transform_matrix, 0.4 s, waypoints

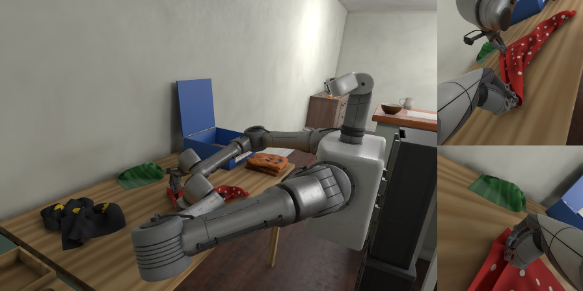R 740 -60 793, 3 -2 -100, 83 -56 3, 7, tips 18 42 129, 23 62 132, 6 70 133, -11 72 131. L 511 157 817, 0 0 -100, -82 58 0, 0, tips 19 -50 133, 28 -55 136, 5 -51 136, -11 -52 131. Base. Camera -2 921 1426, 45 -84 -31, -87 -50 7
right matrix: 0.562 0.827 0.028 0.740 0.827 -0.561 -0.017 -0.060 0.002 0.033 -0.999 0.793; gripper: 0.007; thumb: 0.018 0.042 0.129; index: 0.023 0.062 0.132; middle: 0.006 0.070 0.133; ring: -0.011 0.072 0.131
left matrix: -0.575 -0.818 -0.001 0.511 -0.818 0.575 -0.001 0.157 0.002 0.000 -1.000 0.817; gripper: 0.000; thumb: 0.019 -0.050 0.133; index: 0.028 -0.055 0.136; middle: 0.005 -0.051 0.136; ring: -0.011 -0.052 0.131
base: 0.000 0.000 0.000

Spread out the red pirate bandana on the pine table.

right matrix: 0.558 0.829 0.023 0.741 0.830 -0.558 -0.013 -0.061 0.002 0.026 -1.000 0.792; gripper: 0.009; thumb: 0.016 0.038 0.132; index: 0.024 0.062 0.133; middle: 0.006 0.066 0.135; ring: -0.011 0.063 0.131
left matrix: -0.576 -0.818 -0.003 0.511 -0.818 0.576 -0.001 0.156 0.002 0.002 -1.000 0.818; thumb: 0.023 -0.086 0.110; index: 0.018 -0.029 0.122; middle: 0.005 -0.038 0.128
